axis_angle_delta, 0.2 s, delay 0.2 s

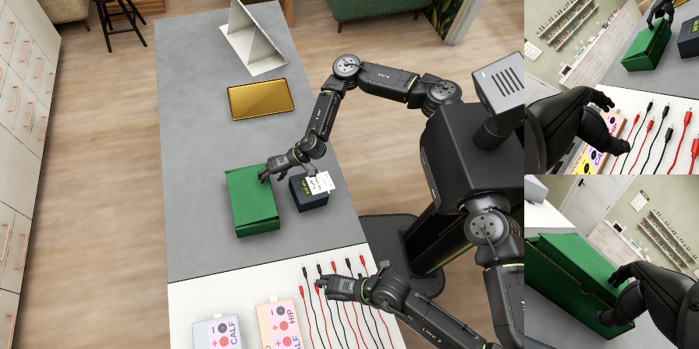R 599 -104 99, 30 5 -95, 94 16 30, 52, tips 12 9 104, 20 73 105, 5 74 105, -8 34 55, -18 33 50. L 441 292 171, 8 -3 -100, -94 34 -9, 60, tips 12 -3 104, 20 -76 105, 5 -75 105, -8 -34 56, -18 -33 50. Base. Camera 604 489 1156, 2 -50 -86, -100 3 -4

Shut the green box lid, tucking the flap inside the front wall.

right position: -0.2 0.0 -1.2; rotation: -0.16 0.99 0.00 9.5; gripper: 5.1; thumb: 0.0 0.0 0.0; index: 0.0 -0.1 0.0; middle: 0.0 -0.3 0.0; ring: 0.0 0.0 0.0; little: 0.0 0.0 0.0
left position: 0.0 0.0 0.0; gripper: 6.0; thumb: 0.0 0.0 0.0; index: 0.0 0.0 0.0; middle: 0.0 0.0 0.0; ring: 0.0 0.0 0.0; little: 0.0 0.0 0.0
base: 0.0 0.0 0.0
